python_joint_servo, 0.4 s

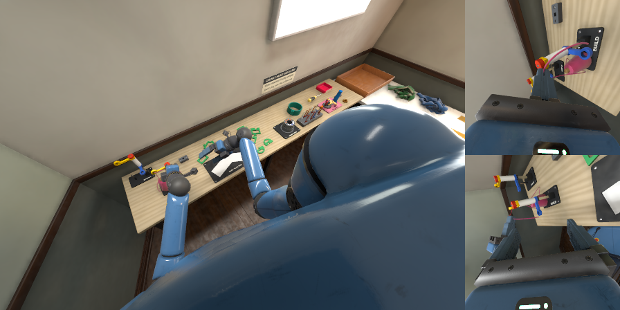R joints 20 8 99 56 -99 -170, 520 -178 221, 28 77 -57, -12 -56 -82, 94. L joints -36 4 106 -36 -67 107, 564 14 232, 82 7 -57, -55 38 -74, 0. Torso joints 831. Base. Camera 89 -40 895, 46 -31 -83, -56 -83 0
right.servo_j([0.342, 0.135, 1.734, 0.980, -1.730, -2.974])
right.gripper.move(0.094)
left.servo_j([-0.625, 0.064, 1.857, -0.621, -1.172, 1.861])
left.gripper.move(0.000)
torso.move(0.831)
base.move(0.000, 0.000, 0.000)

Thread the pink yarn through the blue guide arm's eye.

left.servo_j([-0.551, 0.058, 1.836, -0.577, -1.111, 1.814])
